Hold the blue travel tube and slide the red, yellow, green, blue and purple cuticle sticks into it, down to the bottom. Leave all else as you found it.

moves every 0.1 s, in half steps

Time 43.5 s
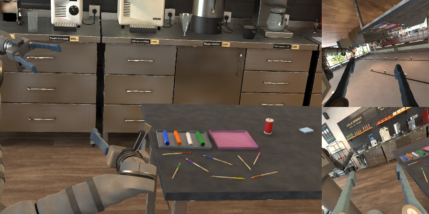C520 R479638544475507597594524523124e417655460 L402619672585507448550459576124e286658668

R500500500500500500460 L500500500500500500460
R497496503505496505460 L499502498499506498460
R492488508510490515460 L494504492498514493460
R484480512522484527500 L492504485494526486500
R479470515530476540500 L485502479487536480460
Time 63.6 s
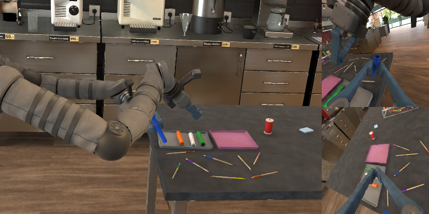C520 R542645617556566550547525415005e478624508 L508653604557520421423546456013e387638658

R503540482484508519500 L497480495530512467500
R499578475480512526500 L496502493538512461500
R492604471478512527500 L496530493543512458500
R484612469480512526500 L496558491542510462500
R476602473484510520500 L498570493534508468500
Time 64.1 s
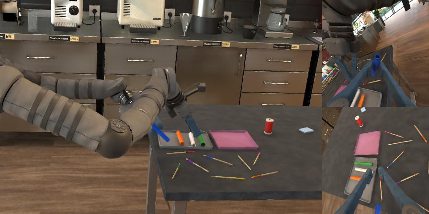C520 R541661612547580538537521409019e478624512 L507657603557526422435573477013e387639657

R475576478 L497562495524506480500
R479550486494504507500 L498548499514502487500
R486528492 L499528498
R493514496
L500506500502500501500
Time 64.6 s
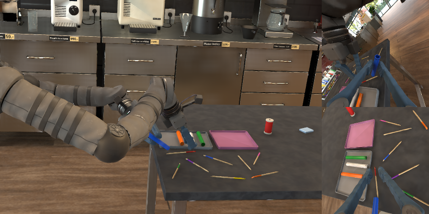C520 R538669610545583534534519408019e477627511 L507664602558528423441579484013e386643654

hold
hold
hold
hold
R501506502 L502504501
R502512507 L502510501
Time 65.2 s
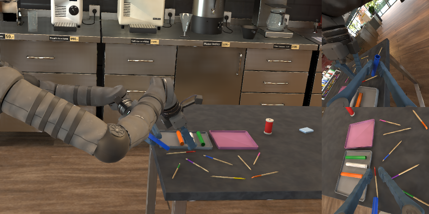C520 R538670610545583534534519408019e477627511 L507665602558528423440579484013e386642654

R505522512 L502514501
R504526514 L502516501
R504526514 L500512500e502498501
R504524514 L500510500
R504520509 L500510500
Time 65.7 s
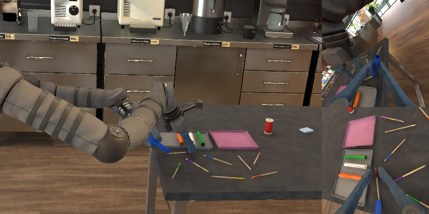C520 R539674612545583534534519408019e476629514 L507667602557528423440579484013e387642653

R504516507 L500510500
L500508500
R501506504 L500506500
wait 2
R499504502500500500481
hold
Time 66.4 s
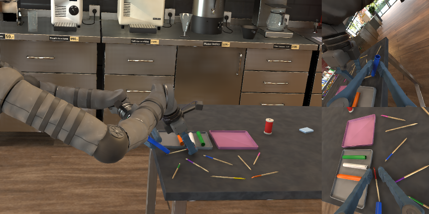C520 R539676613545583533534519408019e476629515 L507668602558528423441579484013e387643653

hold
hold
hold
hold
L500504500
L496492499
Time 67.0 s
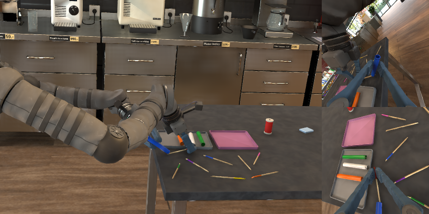C520 R539676613545583533534519408002e476629515 L507668602558528423441579484013e387643653

R504498501 L492480498
R513484504 L492474498
R523466508 L492472498498500501500
R530436511503500497500 L496470499493498510500
R530410512508500492500 L498462499487496523500
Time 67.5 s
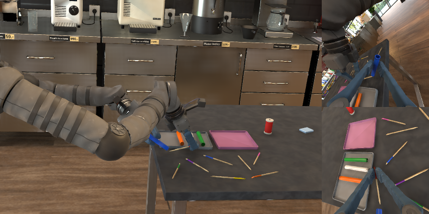C520 R541672614545583534534519408002e477628517 L506664602557528423440578483013e385642655

R519386507517498484500 L500454500478492542500
R503374503523496475500 L501450498472490555500
R482378497529494471500 L499452498470486564500
R469386491532492467500 L497458497468484570500e523438529
R460396489532490467500 L496466499471482573500
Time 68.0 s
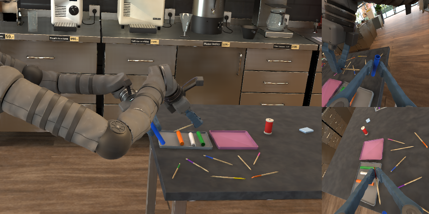C520 R542650615556569546539527412002e478624508 L506655602553534422419549467013e389634660

R456400488532490467500 L496472499471482573500
R458404488532488467500 L496480499475480574500
R461408489531488465500 L496486499475480574500
R470414489531486465500 L497492497479480575500
R474420491531486463500 L499498498482480574500
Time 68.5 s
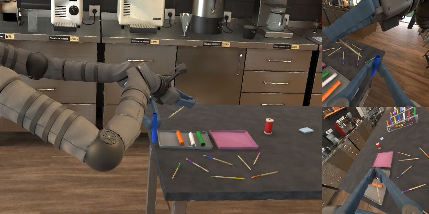C520 R534631612565544562552534422002e474624493 L505651601544544421413499451013e394622662

R477430492531484463500e469518441 L501502498483480574500
R477440492529482462500e466524445 L500506500488480573500
R472454490527482464500 L500508500490482566500
R464470488524484467500 L498508499493486554500
R462482487517488476500 L498508499497492534500
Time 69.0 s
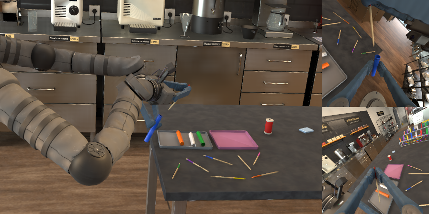C520 R529620610564516575568533435002e468628482 L505652601531554422431456443013e402612654

R463492490511492484500 L498504499499496518500
R475498493
hold
hold
hold
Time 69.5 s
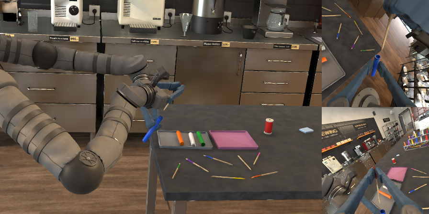C520 R524619609562508578573531439002e464631479 L505653601528556422435451442013e404610651

hold
R505502495504502501500
R508506492508506500500
R505512491
R498516493506504500500
R491522495
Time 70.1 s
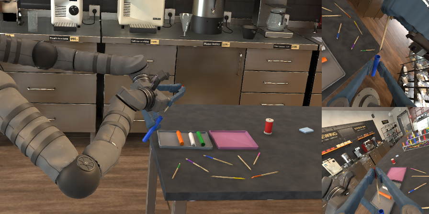C520 R525620608564505577571533438002e462634479 L505652601528556422435451442013e404610651

R487526496
R483530495
R478536496
R474540495
R472544494
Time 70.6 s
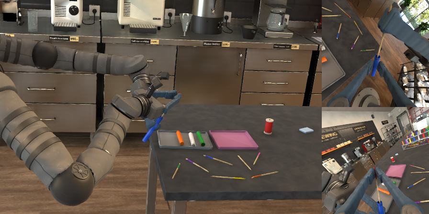C520 R522626607564505576571534438002e459638478 L505652601528556422435451442013e404610651

R469548491
R469550491
R471548492
R474542495500500500510
R482530497500500500509
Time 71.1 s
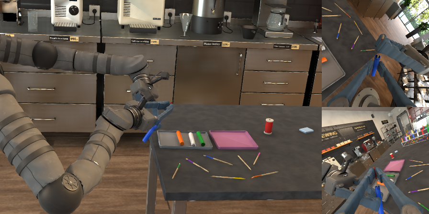C520 R516635605564505576571534438002e452644476 L505652601528556422435451442013e404610651

hold
R496506499
hold
hold
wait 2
R500484492
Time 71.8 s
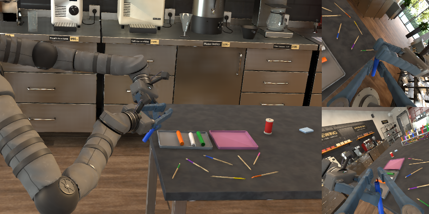C520 R515637605564505576571534438015e451646476 L505652601528556422435451442013e404610651

R501468482499500502500
R504466470496504505500 L498500501
R513476462492510512500 L495498503501498498500
R529496456485518523500 L490498507502498494500
R552514448478524533500 L484494512502500486500
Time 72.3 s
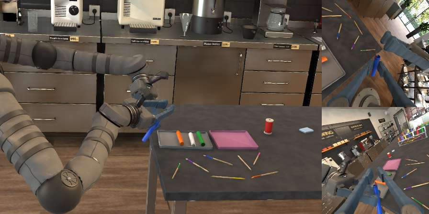C520 R516633601566509574568535435015e454638471 L505652601528556422435451441013e402611654

R577534440474532542500 L477494516503500480500
R597550434470538548485 L470492519505500476500
R611562431467544551500e549474549 L467490522505500474500
R619568431467546551500e550490568 L464488523506500472500e439536568
R620572434466546549500 L464488523506502471500
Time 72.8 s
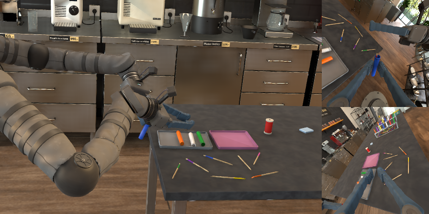C520 R535642588574544551536537415006e463630476 L499651605537554424429464439013e393616668

R622576436466546547500 L464488523506502471500
R620578440467548545500 L464488525506502471500
R619582444467550545500 L464490525506500471500
R617584445467552543500 L466490524506500471500
R612584448466552540500 L469488522508500471500
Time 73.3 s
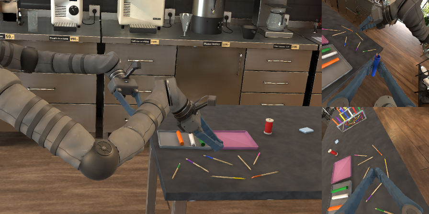C520 R559657576566573515497522403000e473630497 L493649610548549427423482438013e381623678

R595578456468548535500 L472490519508500473500
R574568465471542529500 L477490514507500475500
R548552476478530521500 L485494510504500478500
R529538485484520512500 L492496506502502484500
R515524492
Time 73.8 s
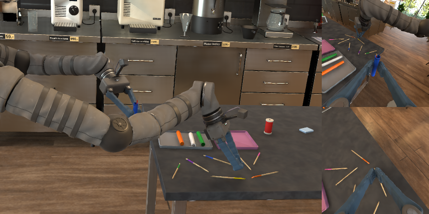C520 R573670569550585486470502405000e478624523 L488647613555544429422497438013e373628682

R507514496 L498500501
L498500499501500498500
hold
L500500500
hold
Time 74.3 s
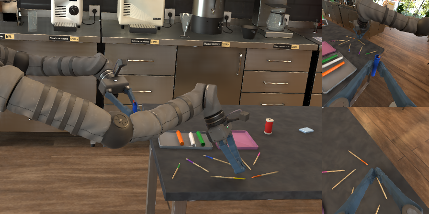C520 R574671569550585483468500405000e478624526 L488647613556543429421499438013e372628682

hold
R500512500
R500522500
R500530500
R500530500
R500524500
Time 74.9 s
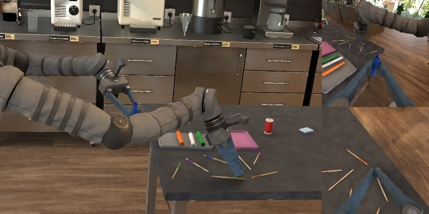C520 R574675569550585483468500405000e478625526 L488647613556543429421499438013e372628682

R500518500
R500512500
hold
R492508500
R481508501
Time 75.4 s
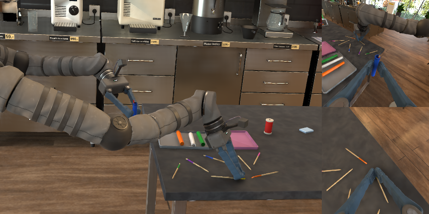C520 R574677569550585483468500405000e478626526 L488647613556543429421499438013e372628682

R466508503
R453508506
R445510505
R440508506
R439510504
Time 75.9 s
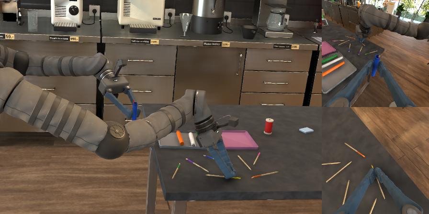C520 R567677570551584483468500405000e476630521 L488647613556543429421499438013e372628682

R439510504
R438510506
R438508506
R440508506
R440508506
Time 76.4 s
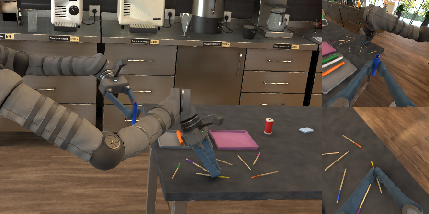C520 R555677571551584484468501405000e473635515 L488647613556543429421499438013e372628682

R440508506
R438508506
R438508506
R440508506
R446508506
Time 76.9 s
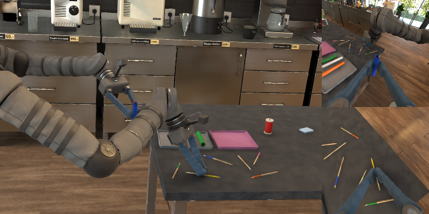C520 R544677572551584483468500405000e471639511 L488647613556543429421499438013e372628682

R455508504
R466508503
R477508502
R487506501
R494500500
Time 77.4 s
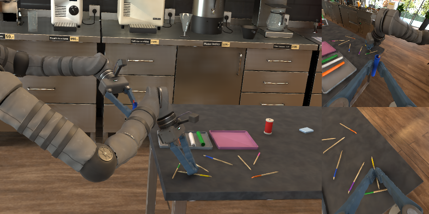C520 R538677572551585483468500405000e469640510 L488647613556543429421499438013e372628682

R496490501
R498480501
R500478500
hold
hold
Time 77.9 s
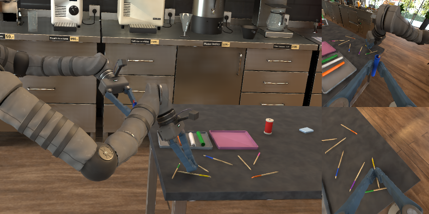C520 R538674572550585483468500405000e470640511 L488647613556543429421499438013e372628682

hold
hold
hold
R500506500500502500500
R500514500500504500500
R498518499
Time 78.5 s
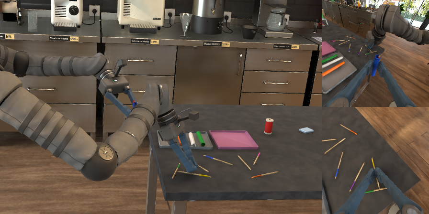C520 R538675572550585483467500406000e470640511 L488647613556543429421499438013e372628682

R498518499500504500500
R500514500
R500512500
hold
R501508498
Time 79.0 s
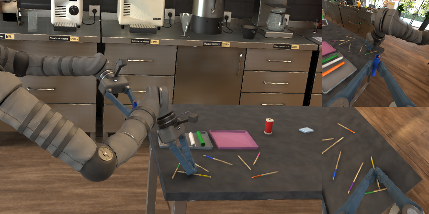C520 R537677572550585482466500406000e469641511 L488647613556543429421499438013e372628682

R505508497
R512508495
R524508490
R533508486
R535508485
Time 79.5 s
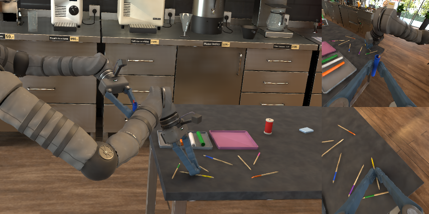C520 R541677571550585482466500406000e470640511 L488647613556543429421499438013e372628682

R530508488
R522508489
R515506492
R508504494
R505500495
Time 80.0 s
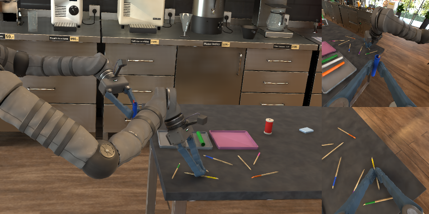C520 R544677570550585482466500406000e471638511 L488647613556543429421499438013e372628682

R503490497
R503480497
R502478499
hold
hold
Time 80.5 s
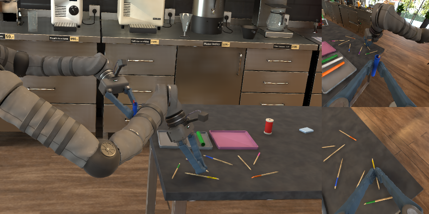C520 R544674570550585482466500406000e471638511 L488647613556543429421499438013e372628682

hold
hold
R505490497503498503500 L514492487500492500500
R510480494508496508516 L531484471500486500500
R518474488517492519500 L554480449501478498500
R525474486524488527500 L576482430501476498500e560468465
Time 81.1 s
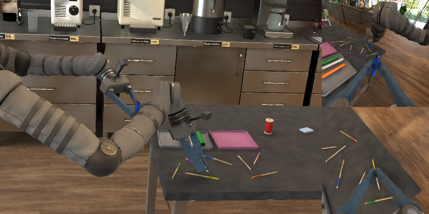C520 R546672569547587486467502405000e472636510 L492645609559543432425499434013e375627681

R530476483532484536500 L593492414500472500500e578466443
R533476484537480537500 L605498400500472500500
R531480484541478540500 L611512394500470500500
R530484483541478540500 L613524392501470498500
R526490482541478540500 L612540394501470498500
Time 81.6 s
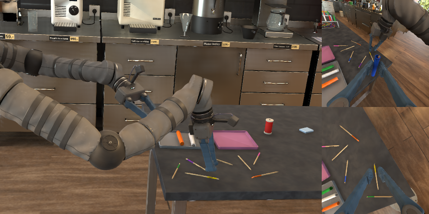C520 R551668566523597511477516404016e475629507 L511646591570543443438499422013e391622666

R521496485541480538500 L607554399501470498500
R509504490538482535500 L593564412502472499500
R500512494533484530500 L574564429502474499500
R490516499525488522500 L551556452500480500500
R487516503515492513500 L530544473500486500500
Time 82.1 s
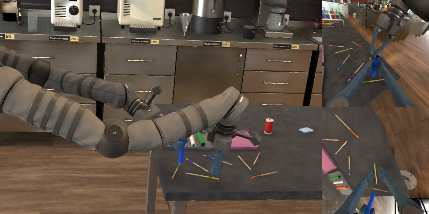C520 R553669564497593536483535408016e478623511 L529656575579543456452499412013e402625640

R489512503 L516530488
hold
hold
hold
hold
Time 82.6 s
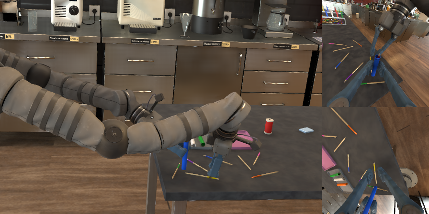C520 R552670564494592538483537409016e478624511 L531660573580543459455499411013e403627636

R501506504 L499506502
R500512508 L499512502
R500520515 L499516502
R501524517 L500516500
R501524517 L500514500
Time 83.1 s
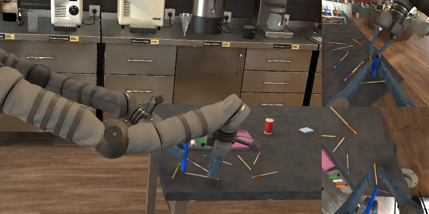C520 R552673566494592538483537409016e478624513 L531662573580543459455499411013e403627635

R501522517 L502510501
R500516515 L502508501
R501512511 L500506500
R500508506 L500506500
R501506502500500500484 L500506500
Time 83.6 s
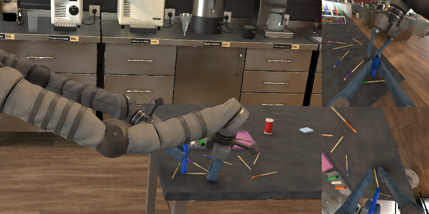C520 R552676568494592538483537409016e478625515 L531663573581543459455499411013e403628635

hold
hold
hold
hold
hold
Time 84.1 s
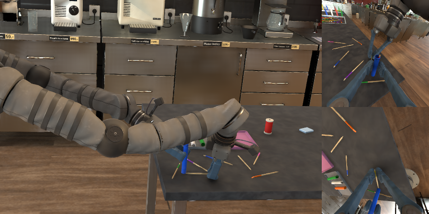C520 R552676568494592538483537409002e478625515 L531663573581542459455499411013e403628635

L500504500
L500496500
R502498501 L499486502
R515480498501500498500 L497474503499500502500
R527456499502498494500 L496464507499500504500
R531418507502492484500 L492462514495500511500
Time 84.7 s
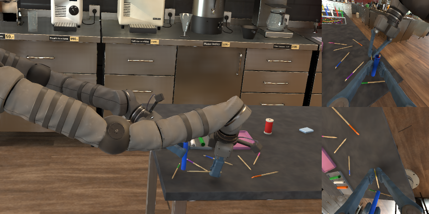C520 R555673568495592539484538409002e479623516 L530660574580543459455499411013e403627636

R526386518504486472500 L487462523493500519500
R512366532504478457500 L481466530489500526500
R498358545505474452500 L476470535488502530500
R484360558506468448500 L472478540486502534500
R475364568507464446500e493512481 L470482541488502536500
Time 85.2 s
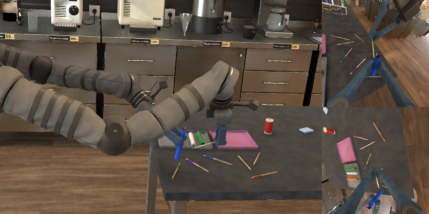C520 R556647576516589542510541409002e479622511 L526654580572554455456484411013e403621642

R466368578507460444500 L467488543488500536500
R457376586505458443500 L469490545486500536500
R448388591505454443500 L469496545485500537500
R439404593503452445500 L471498544486502536500
R431428583501456451500 L473502536489502532500
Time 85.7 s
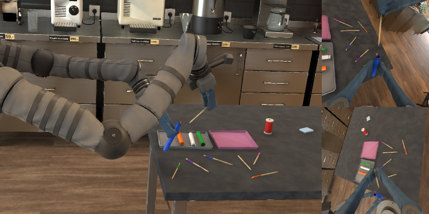C520 R547625592534578552550532419002e478624511 L521653589557565449462466414013e404616647

R429452569499462458500e487530509 L480502528491502525500
R439476547500474471500 L487502517494500515500
R453492528500484484500 L493500509
R472498513 L497500503499500504500
R486500504501496498500
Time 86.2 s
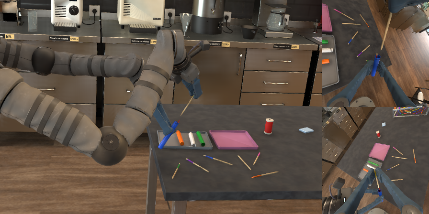C520 R537620600539572557566522428002e476629511 L518653592551568447465460415013e404614647

hold
hold
hold
R498508499
R496516499502500501500
R492524498
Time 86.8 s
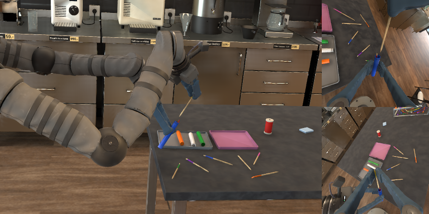C520 R536622600539572558566522428002e476629511 L518653592551568447465460415013e404614647

R487528494
R483530493
R479534492
R477540492
R474546491
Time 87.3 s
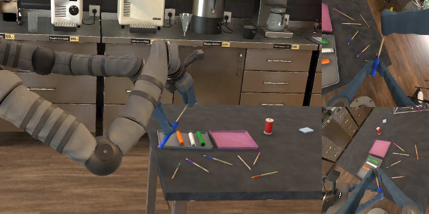C520 R533628599539572558566523428002e473634507 L518653592551568447465460415013e404614647

R472550488e473538476
R470550489
R470548489
R474542491500502500510
R481528493500502500509
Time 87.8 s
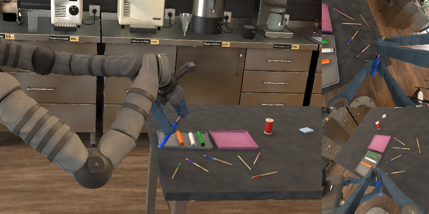C520 R527637597539571558566523428002e468641502 L518653592551568447465460415013e404614647

hold
hold
R500504500
R500502500
hold
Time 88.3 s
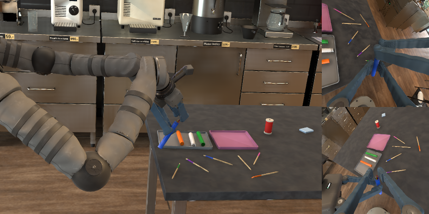C520 R526639596539572558565523428015e466642501 L518653592551568447465460415013e404614647

hold
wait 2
R504474495
R507448490500498500504 L498500501501500498500
R509438484494498500500 L491494504507502491500
R503448482485494500500 L477490508514506481500e474508557
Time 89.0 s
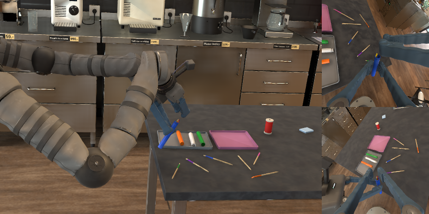C520 R527633595539572558566522428015e469638501 L518653592552568447465461415013e404614648

R499474481471490498500 L448484517524510467500e450516596
R497500482457484498500 L417480521533514457500e428524623
R499532483442478500500 L392482514539518449500
R500560484433472502500e534448551 L387486497545522442500
R500586484428468507500e528462564 L410496465548524439500
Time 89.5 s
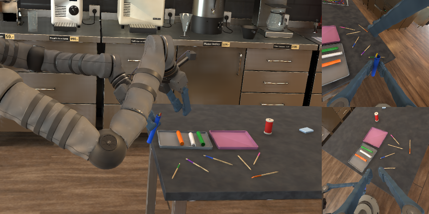C520 R527634592534586539573502432019e476626505 L504649595566562457451492413013e391619668

R500602485427466509500 L447506431549524437500
R499608487430466512500 L496518395546522438500
R499608487436468513500 L537526373545520442500
R498602485444470515500 L568536361542518447500
R499596483450474515500 L582542361539516451500
